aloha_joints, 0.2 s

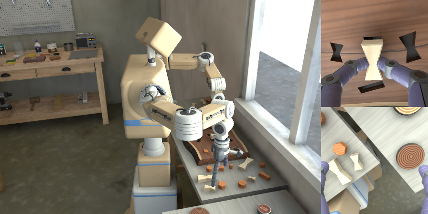R joints 115 67 -115 124 -83 7 -95, 301 -402 167, 0 0 -100, -50 -87 0, 126, tips 0 -74 146, 0 74 147. L joints 93 -1 -110 87 -68 3 95, 363 55 75, 0 -3 -100, -12 99 -3, 6, tips 0 10 144, 0 -13 145. Torso joints 592. Base. Camera 81 -1409 996, -2 89 -45, 100 0 -4
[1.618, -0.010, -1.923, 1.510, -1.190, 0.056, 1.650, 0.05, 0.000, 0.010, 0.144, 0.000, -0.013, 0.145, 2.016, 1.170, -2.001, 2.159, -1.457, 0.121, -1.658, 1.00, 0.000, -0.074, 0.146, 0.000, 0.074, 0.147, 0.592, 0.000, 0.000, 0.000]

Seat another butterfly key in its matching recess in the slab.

[1.592, -0.013, -1.936, 1.495, -1.169, 0.036, 1.638, 0.00, 0.000, -0.023, 0.121, 0.000, 0.035, 0.107, 2.016, 1.169, -2.001, 2.159, -1.457, 0.121, -1.657, 1.00, 0.000, -0.074, 0.146, 0.000, 0.074, 0.147, 0.592, 0.000, 0.000, 0.000]
